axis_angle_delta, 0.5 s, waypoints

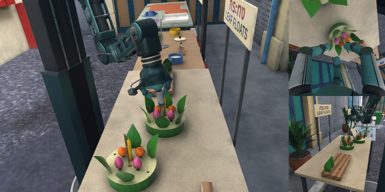R 418 -136 231, -10 40 -91, -54 75 39, 44, tips 0 -30 152, 26 15 152, -26 15 152. Base. Camera 690 -760 629, -40 77 -50, 90 42 -8

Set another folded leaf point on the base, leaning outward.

position: -5.5 19.7 0.6; rotation: 0.16 -0.04 0.99 12.7; gripper: 4.4; thumb: 0.0 0.0 0.1; index: 0.0 0.0 0.0; middle: 0.0 0.0 0.0
